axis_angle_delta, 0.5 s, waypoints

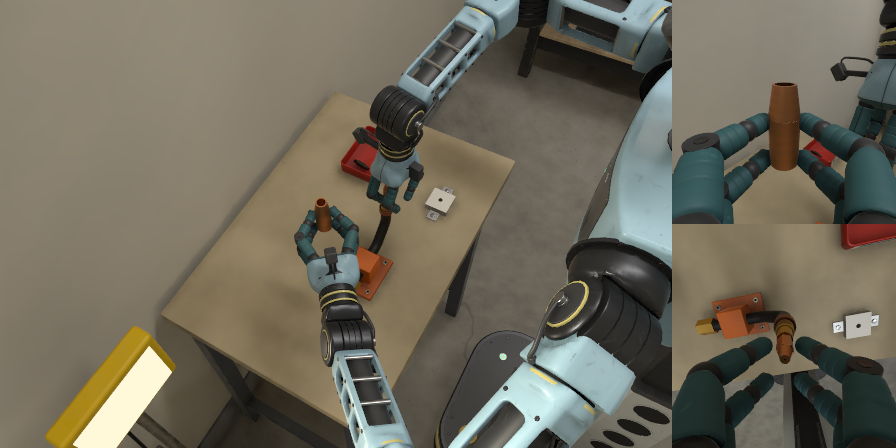R 438 -2 984, 0 1 -100, -19 -98 -1, 18, tips 18 -17 131, 19 17 131, -19 17 131, -19 -17 131. L 499 141 1048, 64 -77 0, -77 -64 0, 19, tips 19 18 130, 19 -17 130, -19 -17 130, -19 18 130. Base. Camera 162 584 1904, 31 -44 -84, -86 -50 -6

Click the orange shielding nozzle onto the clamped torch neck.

right position: 0.9 -2.0 0.0; rotation: 0.00 0.00 1.00 72.8; gripper: 1.8; index: 0.0 0.0 0.0; middle: 0.0 0.0 0.0; ring: 0.0 0.1 -0.1
left position: 0.0 -0.1 0.0; rotation: 0.81 0.03 0.58 0.4; gripper: 0.4; thumb: 0.0 -2.6 -1.3; index: -0.1 4.0 -2.7; middle: -0.1 4.1 -2.9; ring: -0.1 -4.0 -2.8
base: 0.1 0.0 0.0
